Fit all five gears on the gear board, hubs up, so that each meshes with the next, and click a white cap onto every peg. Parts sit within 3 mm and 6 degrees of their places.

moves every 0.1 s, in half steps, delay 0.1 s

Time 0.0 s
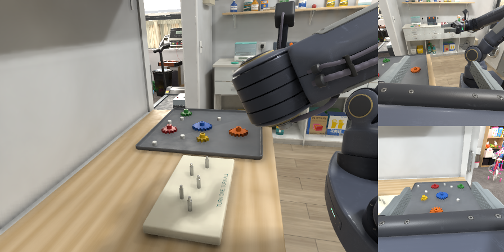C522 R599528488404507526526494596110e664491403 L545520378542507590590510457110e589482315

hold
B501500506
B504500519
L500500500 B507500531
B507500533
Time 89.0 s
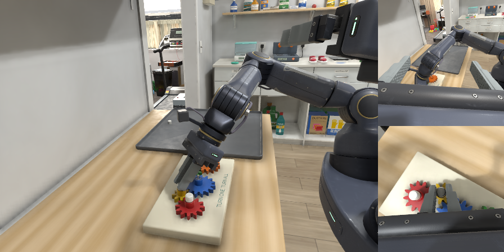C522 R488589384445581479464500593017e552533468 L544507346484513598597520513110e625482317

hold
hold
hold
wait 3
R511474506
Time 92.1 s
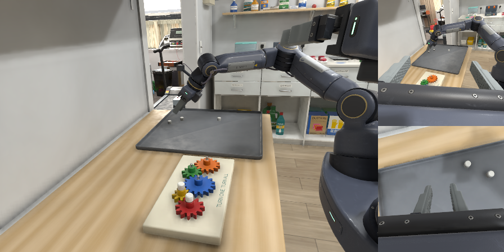C522 R481580508445580524541500591032e590530508 L544507346484513598597520513110e625482317

R478546592500516500500
R476554561502510500500
R480550532
R489530509
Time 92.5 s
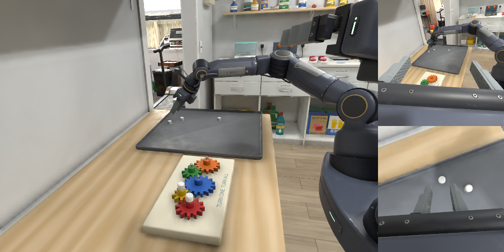C522 R476588527448580530551500586032e585538509 L544507346484514598597520513110e625482317

hold
hold
hold
hold
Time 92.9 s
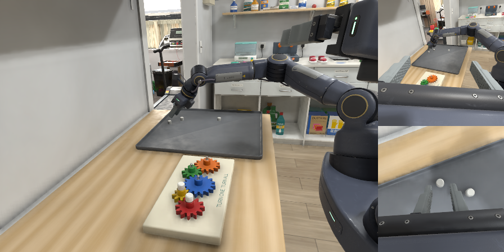C522 R475592528448580531551500586032e584540508 L544507346484513598597520513110e625482317

hold
R501498496
hold
R501498496
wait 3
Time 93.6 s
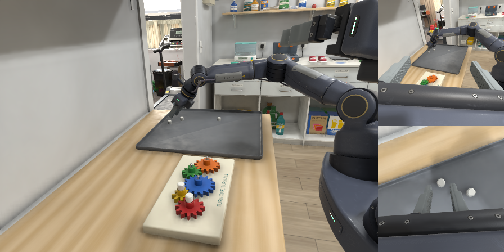C522 R475592528448580531551500586032e583540508 L544507346484513598597520513110e625482317

R489518507
R478536513
R474546515
R478536513
R489520509
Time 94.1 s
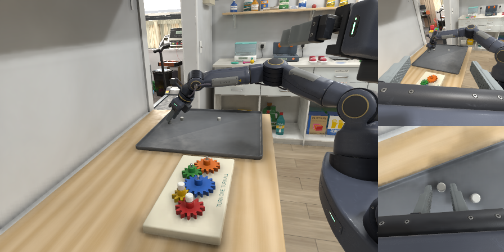C522 R470599530448580531551500586032e578547506 L544507346484513598597520513110e625482317

hold
hold
hold
R502498498500500500468
hold
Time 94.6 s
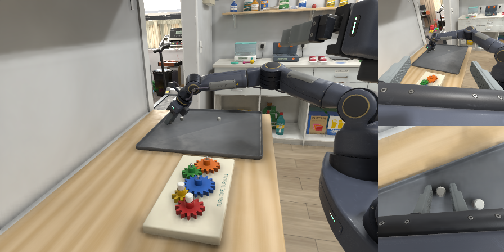C522 R469601531448580531551500586032e578547506 L544507346484513598597520513110e625482317

hold
hold
hold
R500498500
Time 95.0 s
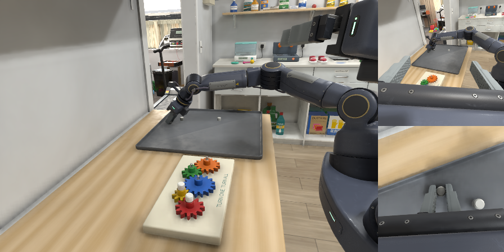C522 R469601531448580531551500586016e578547506 L544507346484513598597520513110e625482317

hold
hold
hold
R503470494
R506438489
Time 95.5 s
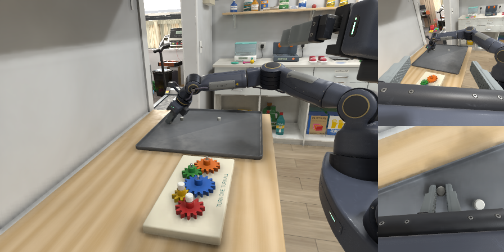C522 R469601531448580531551500586016e578547506 L544507346484513598597520513110e625482317

R510410473500498500500
R512408455500494500500e516456498
R518422424500486500500
R525454402500482500500
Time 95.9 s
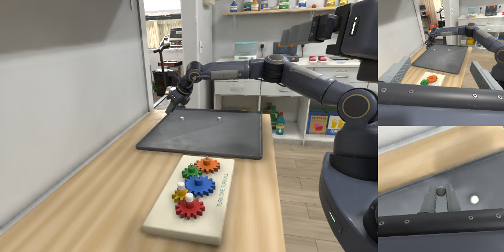C522 R471584524447580529548500588016e581537506 L544507346484513598597520513110e625482317

R529478387500478500500
R529492383498476500500
R530498379498474500500
R530500379498476500500
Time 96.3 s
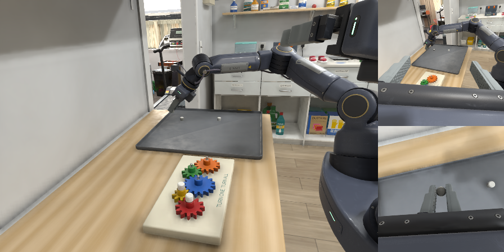C522 R476580505444579522536500593016e586532507 L544507346484513598597520513110e625482317

R529498383500476500500e504488497
R530498381500476500500e499490494
R530498381500476500500e495490491
R530498381498476500500e489488489
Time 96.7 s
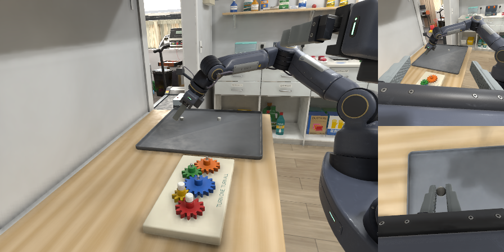C522 R482580480441579512520500598016e588528506 L544507346484513598597520513110e625482317

R529498383498474498500e484492486
R532498379500474498500e478492483
R532498379500476500500
R531498383500476500500
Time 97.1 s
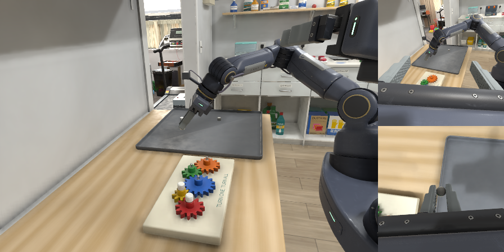C522 R488580456440580502502500600016e585526503 L544507346484513598597520513110e625483317

R531498383498476500500
R532498381498476500500e461500471
R532498379500476500500e456502466
R532498379500474500500e453502460
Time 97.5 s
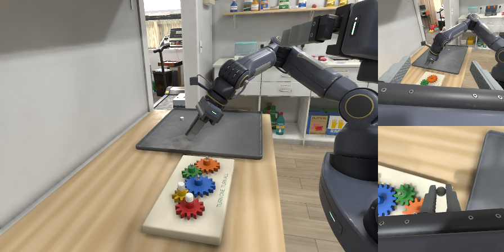C522 R494579432440580491486500599016e578524498 L544507346484513598597520513110e625482317

R531502385500478500500e453500456
R530508393500482500500e452504453
R526514407500488500500
R521514428500492500500
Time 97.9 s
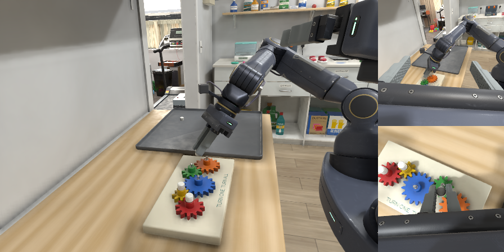C522 R500580408442580483471500596016e568524488 L544507346484513598597520513110e625482317

R517514450
R510510469
R506504487
hold
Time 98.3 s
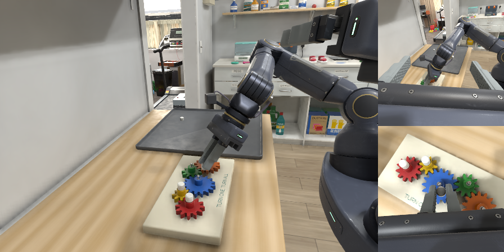C522 R503583397443580481467499595016e563525481 L544507346484513598597520513110e625482317

hold
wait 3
R502500502
hold
hold
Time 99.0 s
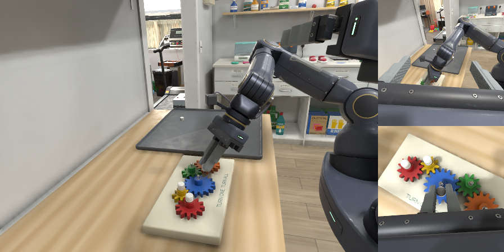C522 R504583397443580481467500595016e562525481 L544507346484513598597520513110e625482317

hold
R487502494
R475506491
R475514489
R487518494
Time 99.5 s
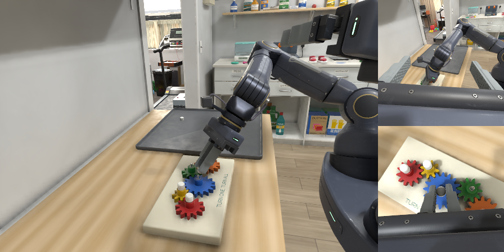C522 R500585395443580481467500595016e560527479 L544507346484513598597520513110e625482317

R496518498
R500518500
R502518500
R502516500e495516505
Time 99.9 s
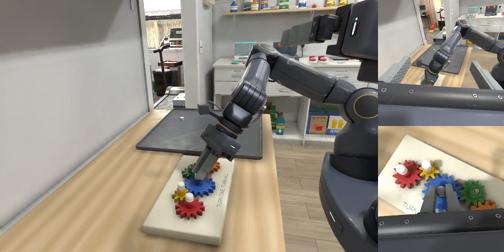C522 R499588395443580481467500595016e559528478 L544507346484513598597520513110e625482317

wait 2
R502516500
hold
R502514500
R502506500
R502498500
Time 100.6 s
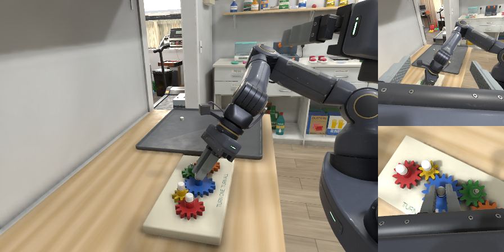C522 R499588395442579480467499595016e559529479 L544507346484513598597520513110e625482317

R502496500
hold
hold
R502494500498500500515
hold
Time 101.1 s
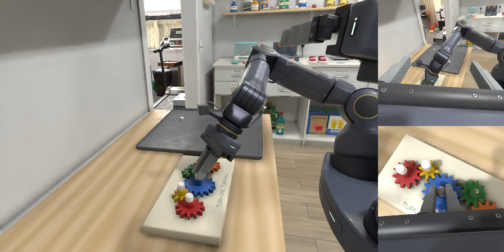C522 R499588395443580481467500595016e559529478 L544507346484513598597520513110e625482317

hold
hold
hold
hold
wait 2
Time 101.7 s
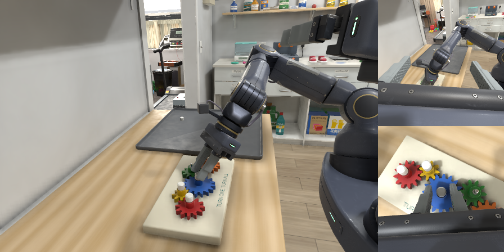C522 R499588395443580480467501595031e559529479 L544507346484513598597520513110e625482317

R512476504
R523450513
R534434537500506500500
R538438563500514500500e555460541
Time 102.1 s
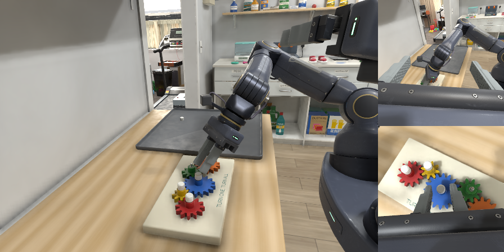C522 R501582396443580480468500595031e561526480 L544507346484513598597520513110e625482317

R537460589500522500500e566468553
R532486607500526498500e571476558
R527504614500528498500e573480556
R527506616500528498500e578482552
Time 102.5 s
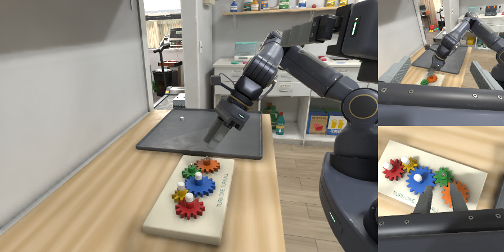C522 R509575418441580491485501599031e578518493 L544507346484513598597520513110e625482317

R528504613500526500500e581484547
R529504617500528498500e583486543
R529504615500528498500e580486533
R529506615500528498500e581488529
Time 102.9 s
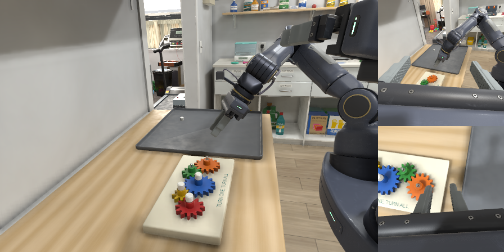C522 R513576439441581500502501600031e591516500 L544507346484513598597520513110e625482317

R529506615500528500500e582488523
R530504611500528500500e578492518
R530504613500528498500e575492512
R528504613500528498500e570492507
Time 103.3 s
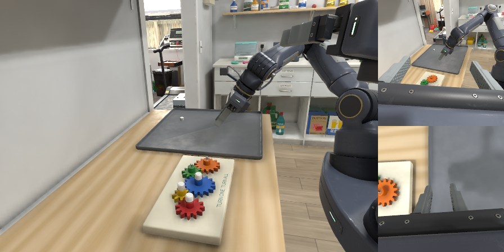C522 R519578465443581513524501597031e611513506 L544507346484513598597520513110e625482317

R529504615500528498500e566494505
R530504613500528498500e560498504
R530504613502528498500e554500503
R528504611502528500500
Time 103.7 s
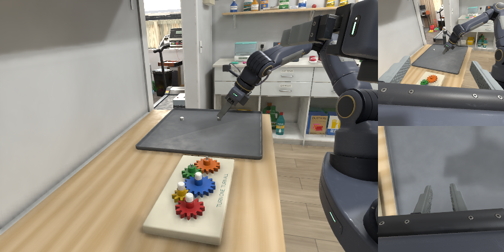C522 R524579486447582522540501591031e622512507 L544507346484513598597520513110e625482317

R529506615500528500500
R531506615500528498500
R531506615500528498500e530508504
R528508609500528498500e521514509
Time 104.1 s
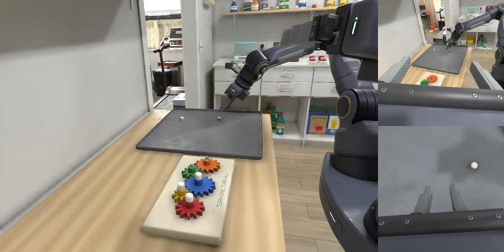C522 R530580509453582532557501582031e631513507 L544507346484513598597520513110e625483317

R521526606500524500500e508526517
R508544592502520500500e495536524
R498554564502512500500
R490548533
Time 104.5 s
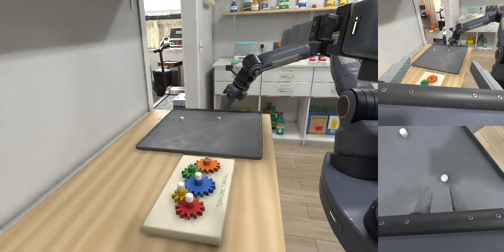C522 R533588531460583539570500571031e632520512 L544507346484514598597520513110e625482317

R493528511
R498510502
R501498496500500500500
hold
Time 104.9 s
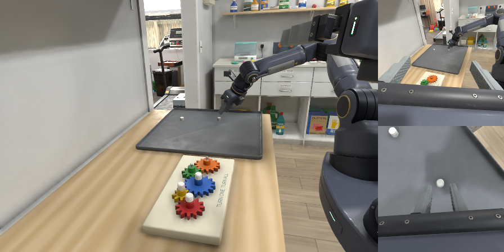C522 R532592532460583540570500571031e631522513 L544507346484513598597520513110e625482317

R500498498
hold
hold
R500498498
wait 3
R491518507
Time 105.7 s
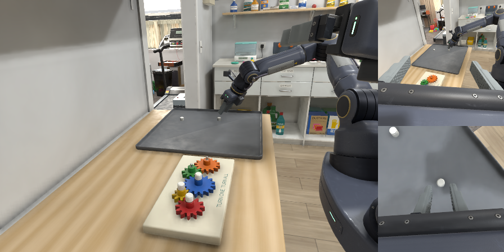C522 R531592532460583540570500571031e630522513 L544507346484513598597520513110e625482317

R482538516
R479546520
R484536516
R491520509
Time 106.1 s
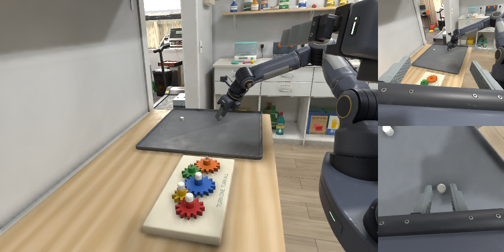C522 R528599535460583539570500571031e627527516 L544507346484514598597520513110e625482317

R498506502
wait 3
R500498498500500500468
hold
hold
R502498500
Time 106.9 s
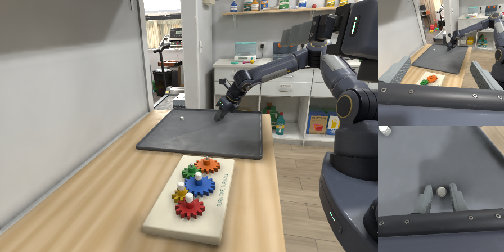C522 R527601536460583539570500571031e625529517 L544507346484513598597520513110e625482317

hold
hold
hold
hold
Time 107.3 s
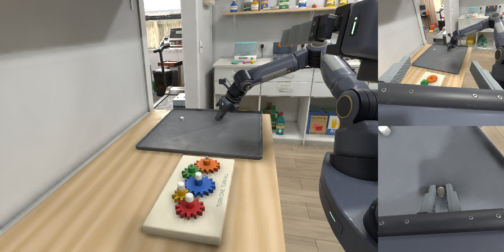C522 R527601536460583539570500571017e625529517 L544507346484513598597520513110e625482317

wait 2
R501470494
R498438488e506472489
R494410471502498500500e507458481
R492408455500492500500
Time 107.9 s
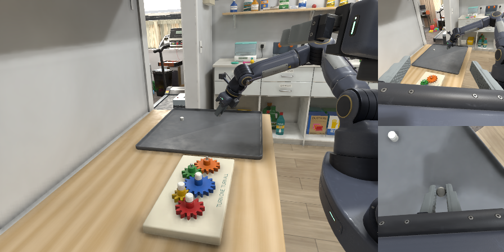C522 R527593535460583539570500571017e626526515 L544507346484513598597520513110e625482317

R484424423500484500500
R477454400500476500500
R471480385500472500500e481488493
R469492379500468500500e474498499
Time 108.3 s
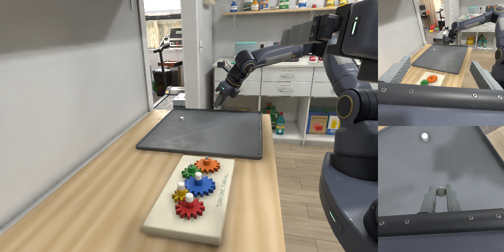C522 R523580518455582535561500579017e626518511 L544507346484513598597520513110e625482317

R471498379500468500500e468500500
R473498380500468500500e460500497
R473498380498470500500e454504498
R473498380498470500500e448506495
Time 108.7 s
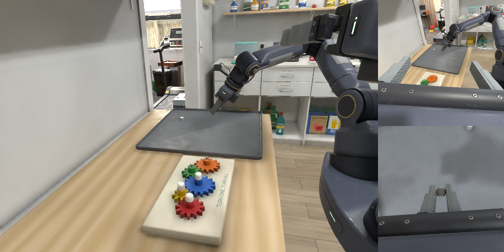C522 R517580494449582524542499591017e619517510 L544507346484513598597520513110e625482317

R472498377500468500500e440506494
R473498380500468500500e437508492
R474498378500470500500e431510487
R474498378500470500500e428512483
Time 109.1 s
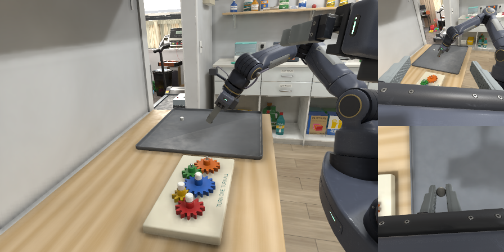C522 R511580466445583511519500598017e603519508 L544507346484514598597520513110e625482317

R473496380500470500500e424512478
R475496380498468500500e423514474
R475498380498468502500e423516470
R475498380500470502500e422518464
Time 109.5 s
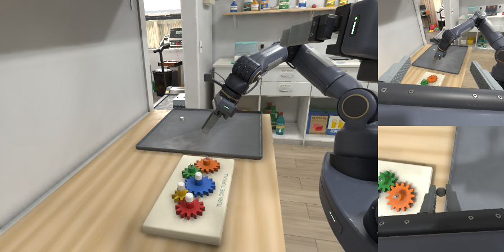C522 R506579444444583500500500600017e591521504 L544507346484513598597520513110e625482317

R476502386500474500500e421518455
R478506390500478500500e426516452
R482512407500484502500e435516453
R487514426500490502500
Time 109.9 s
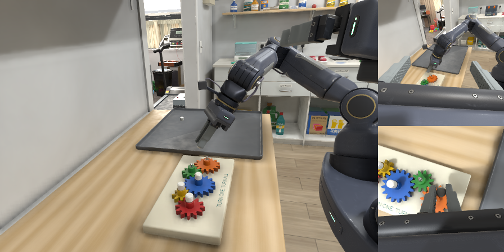C522 R501581421445583490482500598017e575524495 L544507346484513598597520513110e625482317

R493514449
R494510467
hold
R501500496
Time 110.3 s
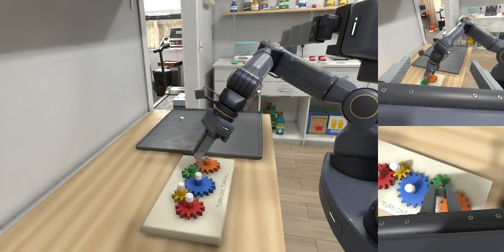C522 R499584411445582489479500598017e567526487 L544507346484513598597520513110e625483317

hold
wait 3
R504498502
R503498504
hold
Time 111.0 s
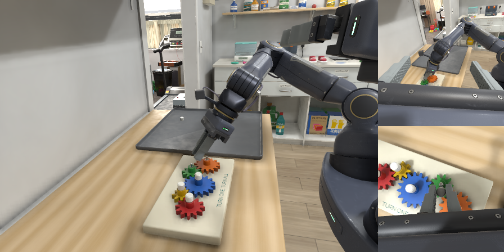C522 R499583411444582489479500598017e567526487 L544507346484513598597520513110e625483317

hold
hold
R486504496
R473508492
R475514491
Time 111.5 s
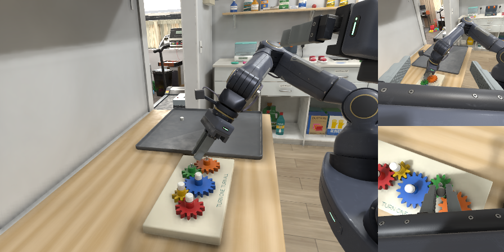C522 R497584411445582489479500598017e565527486 L544507346484513598597520513110e625483317

R489518494
R498518498
R502518500
R502516500
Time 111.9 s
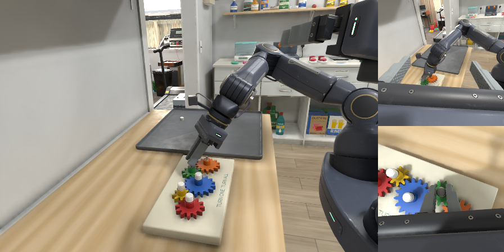C522 R494588410445582489479500598017e563529485 L544507346484513598597520513110e625483317

R502516500
R502518500
R502516500
hold
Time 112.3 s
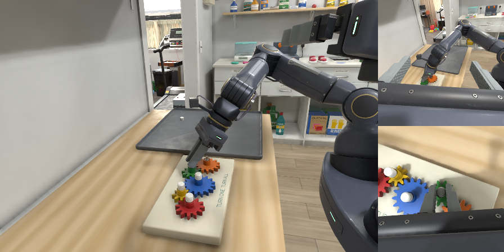C522 R494589410443582489479499598017e563529485 L545507346484513598597520513110e625482317

hold
R502506500
R502498500e498506502
R502496500
hold
